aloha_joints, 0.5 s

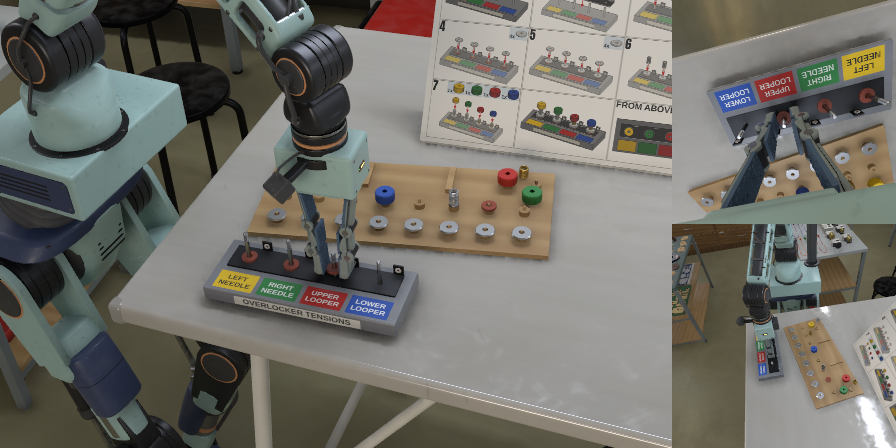R joints 6 27 -6 102 4 52 -111, 508 -92 55, 0 1 -100, -99 -13 0, 20. Torso joints 396. Base. Camera 1003 -885 870, -40 66 -63, 88 46 -8
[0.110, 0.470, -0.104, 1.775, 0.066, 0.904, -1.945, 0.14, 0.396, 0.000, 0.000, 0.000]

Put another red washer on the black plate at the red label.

[0.112, 0.479, -0.102, 1.782, 0.067, 0.886, -1.945, 0.10, 0.396, 0.000, 0.000, 0.000]
